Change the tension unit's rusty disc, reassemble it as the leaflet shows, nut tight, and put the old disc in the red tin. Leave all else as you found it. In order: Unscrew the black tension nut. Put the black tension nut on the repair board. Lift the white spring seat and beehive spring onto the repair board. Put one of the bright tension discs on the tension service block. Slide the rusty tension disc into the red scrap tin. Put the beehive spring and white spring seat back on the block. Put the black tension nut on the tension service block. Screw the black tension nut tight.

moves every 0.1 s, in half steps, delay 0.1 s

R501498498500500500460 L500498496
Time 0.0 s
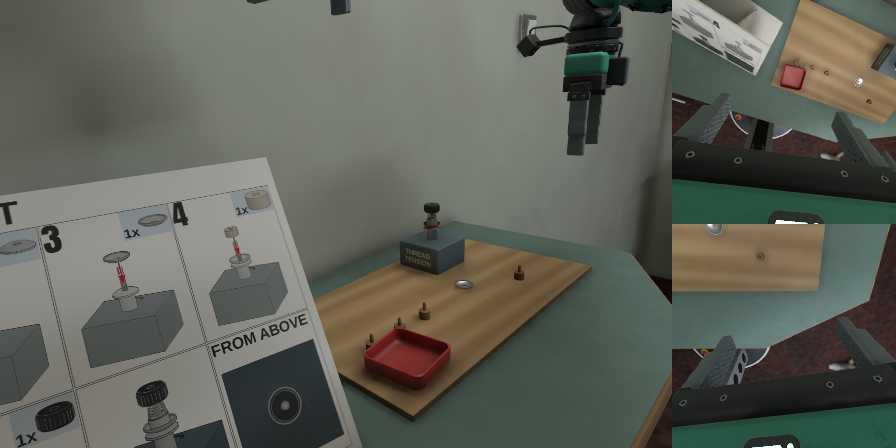C516 R590527418501600500560500580110e682471408 L494481368501600499559500580110e479439277

R490498501500524500460
R473500510500560500460e470484517
R460502518500590500466e456456516
R451502521500606500500e447432509
R449500521499614502500e438424504
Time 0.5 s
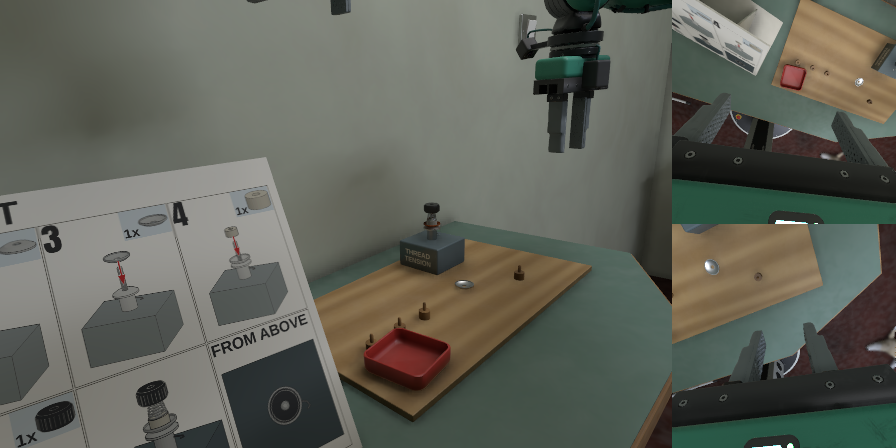C516 R583527422501600499594499535042e674462411 L494481368500600499559501580110e479439277

R449500521501616503500e433424501 L502498497
R448502523501618503500e429426499
R448504523501616503500e424430496
R448502523499616502500
R448502523499616502500
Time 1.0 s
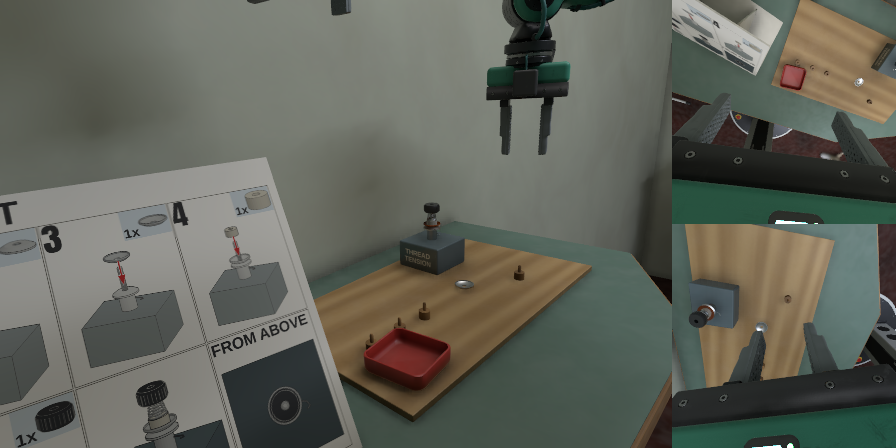C516 R569529429500600499577499436042e656443410 L494481368500600499559501580110e479439277

R449504521502616501500
R449506524502616501500e422468499
R449506524502618501500e434492511
R449510524499618502500e446512522
R450512522499616502500e450522527
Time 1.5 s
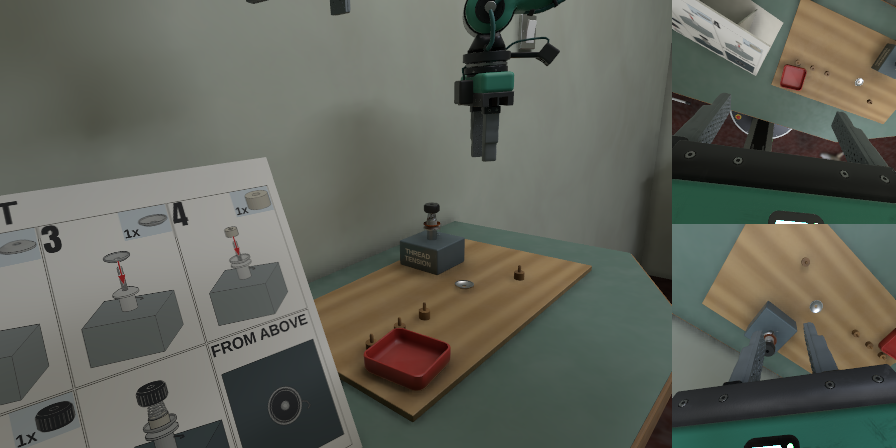C516 R556531435500600500483500401042e637437411 L494481368500600499559500580110e479439277

R451514521500616500500e453528531
R451518521500616500500e453532531
R454522520502616501500e449526524
R460528518502616501500e453528522
R463534516499618502500e457532524
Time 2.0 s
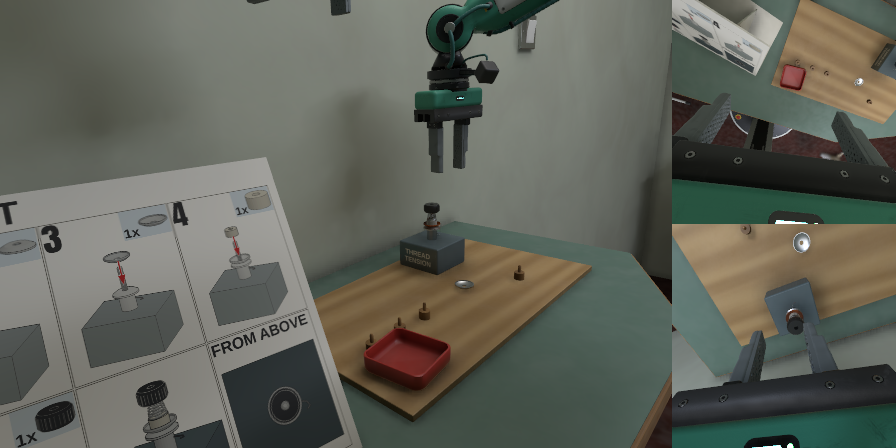C516 R543537441501600500406501465042e626444418 L494481368500600499559500580110e479439277

R473540510499610502500e461530519
R483542506500600500500e468526516
R493530501500568500500
R498512499502532501500
hold
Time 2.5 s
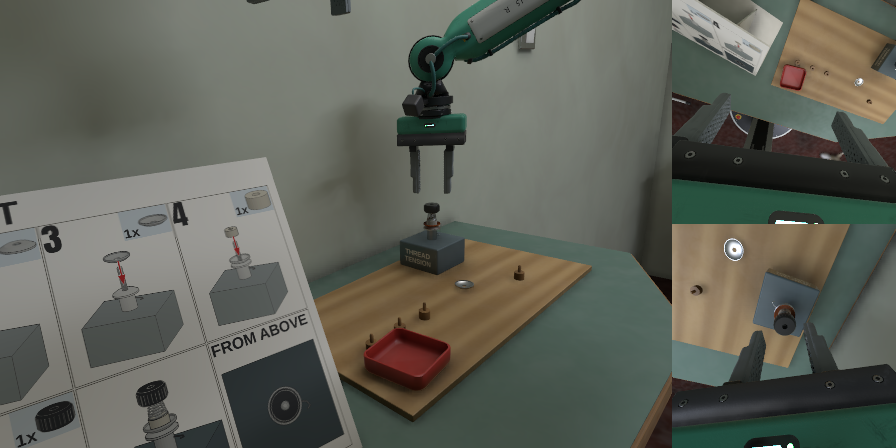C516 R539546444500600500406500535042e620448421 L494481368501600499559501580110e479439277

hold
hold
hold
hold
R501496494
hold
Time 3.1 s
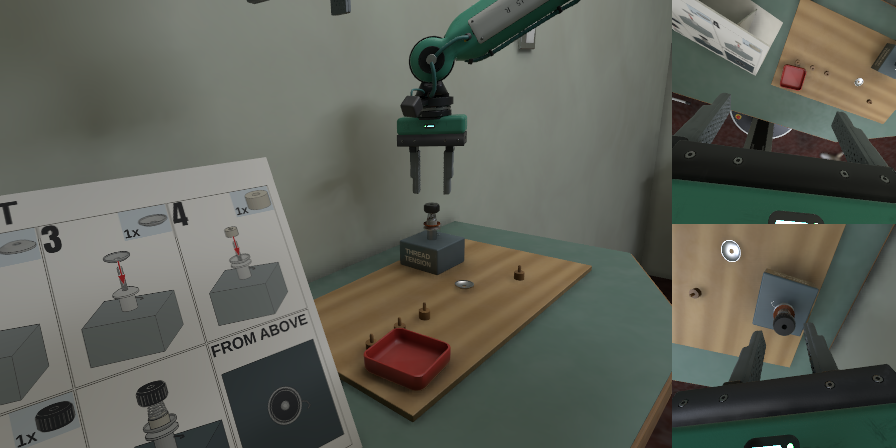C516 R539546443500600500406500535042e620448421 L494481368501600499559500580110e479439277

hold
hold
R501514498500500500495
R502532501
R502540501
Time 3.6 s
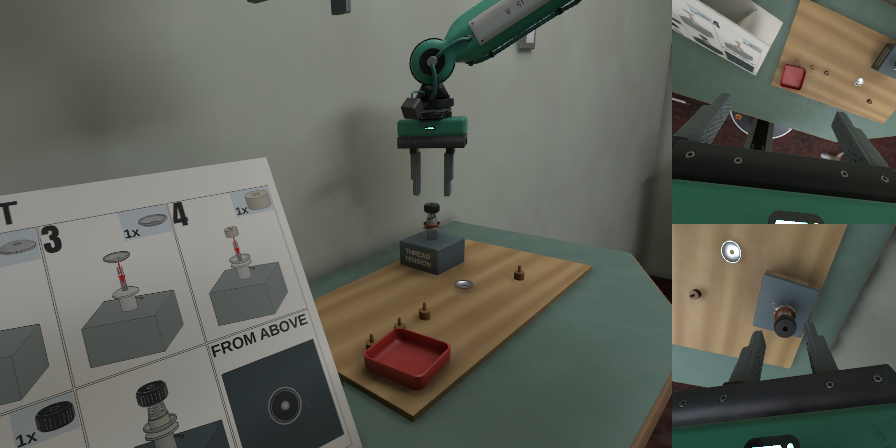C516 R539549443500600500406500535042e619449421 L494481368500600499559500580110e479439277

R500532500
R499518497
hold
hold
hold
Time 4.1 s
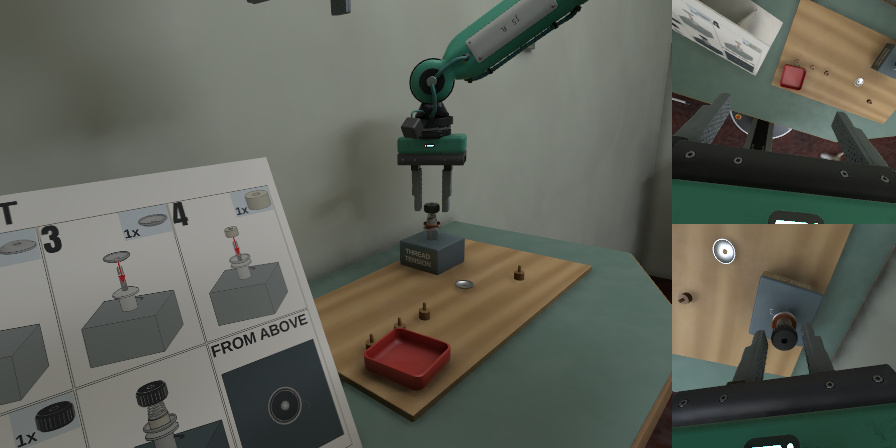C516 R539554444500600500406500535037e617450422 L494481368500600499559500580110e479439277

hold
hold
R501496498500472500463
R502496497500442500500
R502498497500410500500e515532518
R502498497500390500500
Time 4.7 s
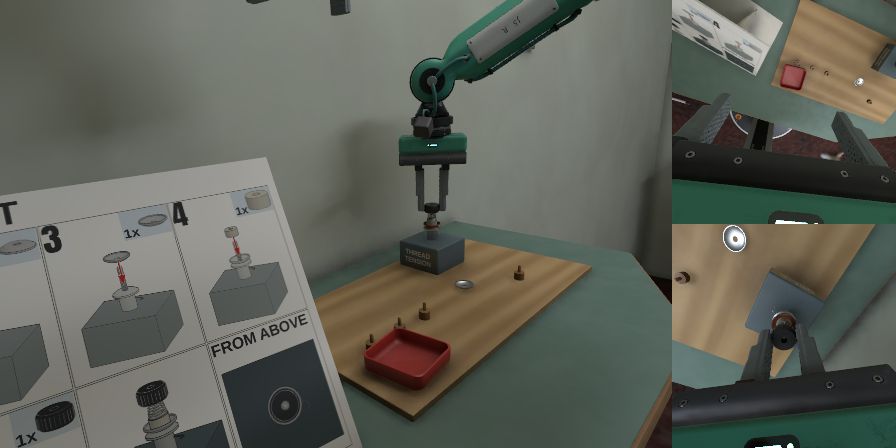C516 R539554444500600500401500488026e619453424 L494481368501600499559500580110e479439277

R502498497500378500500
R501498498501376498500e512536516
R501498498503374499500
R501498498502374501500
R501498498502376501500
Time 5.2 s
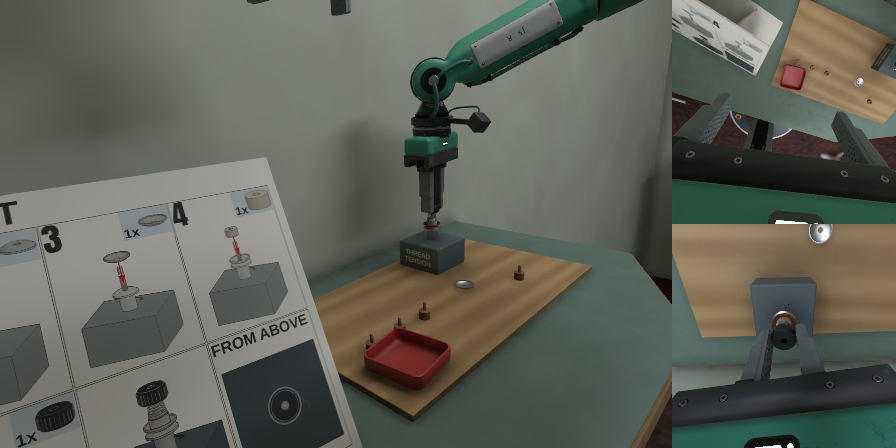C516 R539554444500600500457500410026e624461427 L494481368501600499559500580110e479439277

R501498498503378499500e504524509
R501498498503376499500
R501498498503374499500e498510503
R501496498503378499500
R501496498503376499500
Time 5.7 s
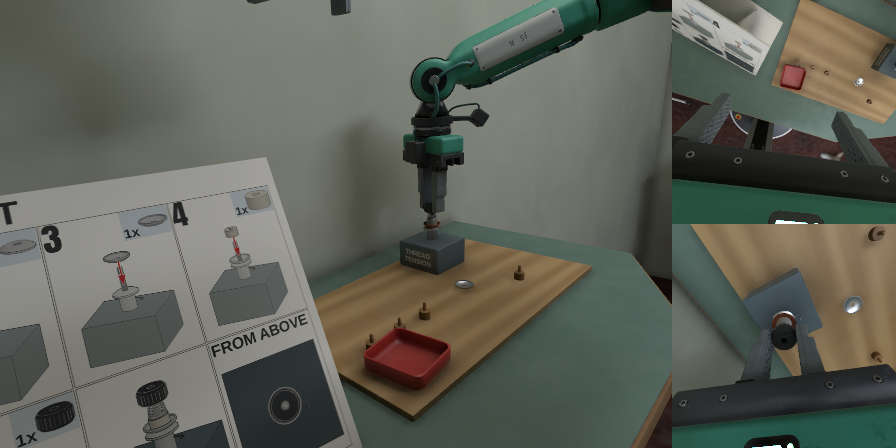C516 R539554444501600500562500422026e625465429 L494481368501600499559500580110e479439277

R501496498502376501500e494496499
R502496497502376501500
R502496497503374499500
R502496497503374499500e493500501
R502496497500376500500
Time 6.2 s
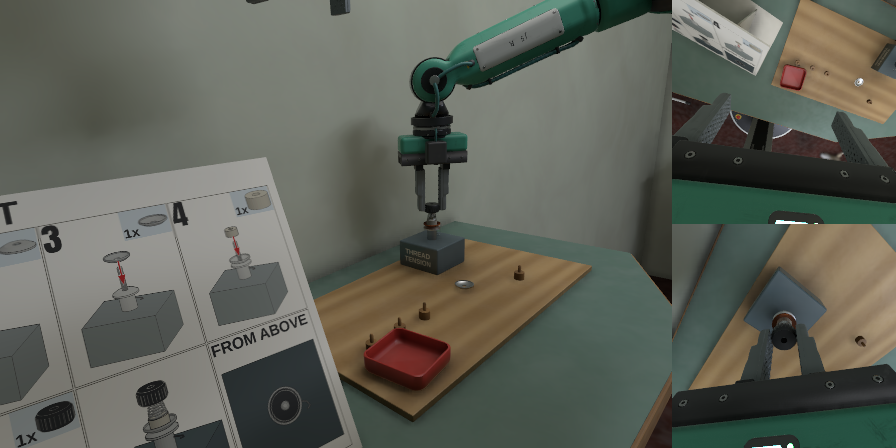C516 R539554444500600500598500522026e626465429 L494481368501600499559501580110e479439277

R504496498501378498500
R504496498503388499500
R504496498502408501500
R504496498501444498500
R503496499501480498500
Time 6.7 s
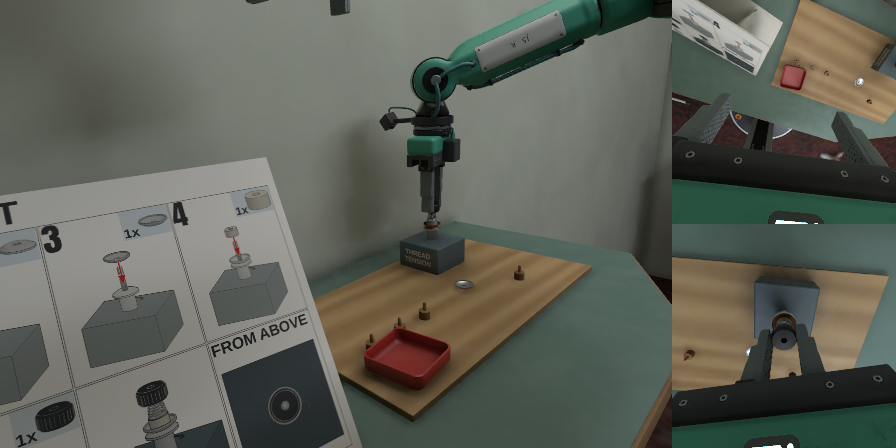C516 R539554444500600500546500589026e627467429 L494481368501600499559500580110e479439277

hold
hold
R501498498500500500500
hold
hold
hold
R501498498500500500500
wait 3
R501498498500506500510
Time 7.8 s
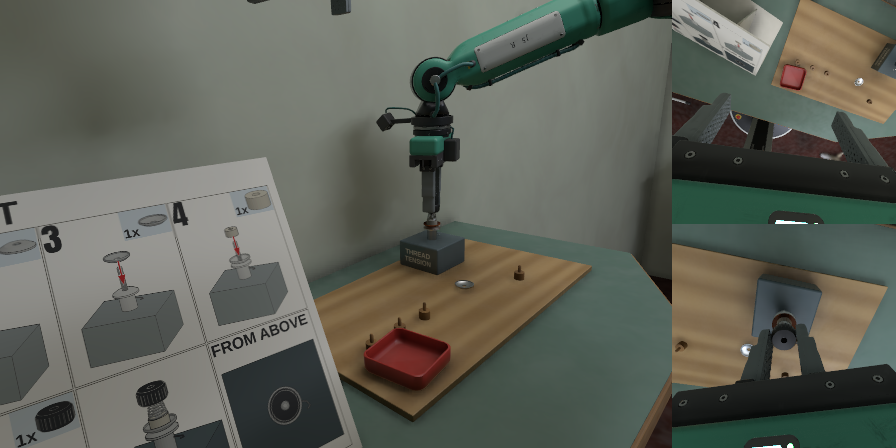C516 R539554444500600500544500590026e627467429 L494481368501600499559500580110e479439277

R501498498500534500509
R504496498500566500500
R502496497500594500500
R502496497500612500500e487486495
R499496497500622500500
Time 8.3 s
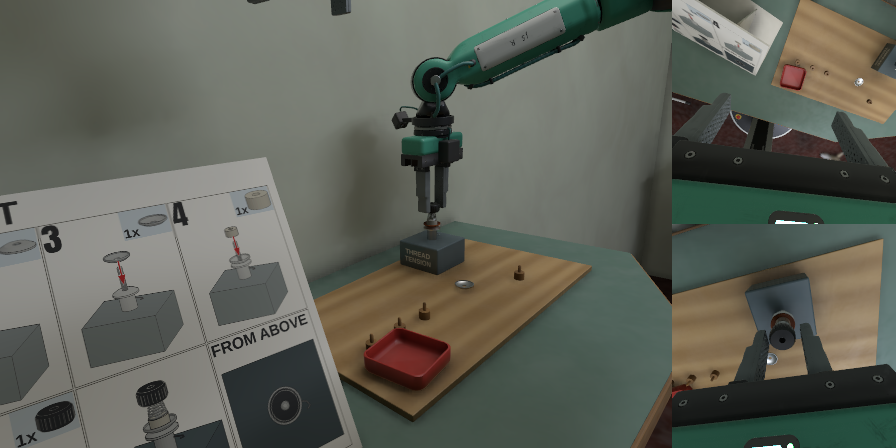C516 R539553444500600500588500547035e625464428 L494481368501600499559500580110e479439277

R499498497500626500500
R499498497499624502500
R502496497499622502500e485482494
R502496497499624502500
R502496497499626502500
